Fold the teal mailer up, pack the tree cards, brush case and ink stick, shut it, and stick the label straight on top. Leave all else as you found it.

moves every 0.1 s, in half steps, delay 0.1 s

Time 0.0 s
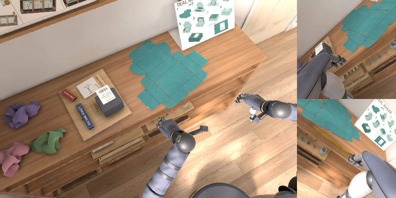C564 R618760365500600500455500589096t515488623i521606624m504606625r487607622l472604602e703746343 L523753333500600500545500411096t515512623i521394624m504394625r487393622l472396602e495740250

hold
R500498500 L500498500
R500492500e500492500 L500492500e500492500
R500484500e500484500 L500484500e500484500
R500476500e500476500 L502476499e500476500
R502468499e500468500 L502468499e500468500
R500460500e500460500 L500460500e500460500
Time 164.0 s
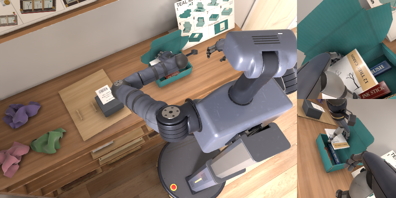C564 R587746436483598506407482531055t515511624i523581625m506581626r490540567l479539559e694700403 L529765441500600509548508413096t518499626i521382617m504383620r487383616l471388596e470722376

L530500517502506499500
hold
hold
hold
hold
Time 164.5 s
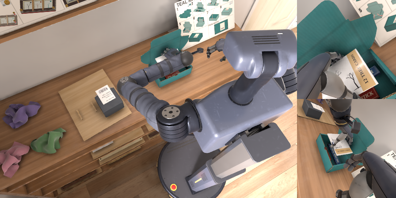C564 R587746436483598506407482531055t515511624i523581625m506581626r490540567l479539559e694700403 L533765443501600509546508412096t518499626i521382617m504383620r487383616l471388596e473723378

L501528502
L501554502e507516492
L499562498e508520491
L497554500e507518492
L500550500
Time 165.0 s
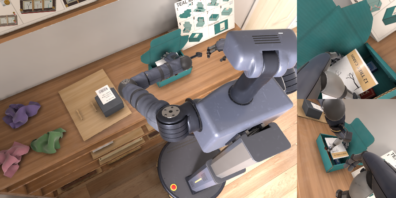C564 R587746436483598506407482531055t515511624i523581625m506581626r490540567l479539559e694700403 L533777443500600509546508412096t518499626i521382617m504383620r487383616l471388596e474727376

L501542502
L500536500
L499530498
L499518498
hold
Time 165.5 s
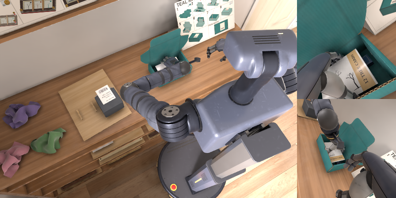C564 R587746436483598506407482531055t515511624i523581625m506581626r490540567l479539559e694700403 L533786443500600509546508412096t518499626i521383617m504383620r487383616l471388596e476731374

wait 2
Lt499509498i500500501m500501500r500500501
Lt498514496i500500501m499500500r500500501
Lt498517495i500501500m500499500r500500499
Lm500499500r500500499
Lt501508498i500500499
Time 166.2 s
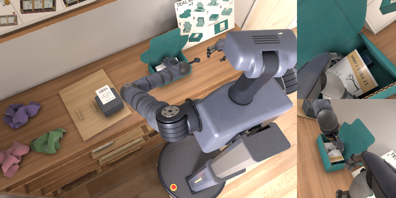C564 R587746436483598506407482531055t515511624i523581625m506581626r490540567l479539559e694700403 L533786443500600510546508412096t516506624i521383618m504386621r487383616l471388596e476731374

Lt502500500
hold
Lt502499500
Lt503496501
Lt503496501
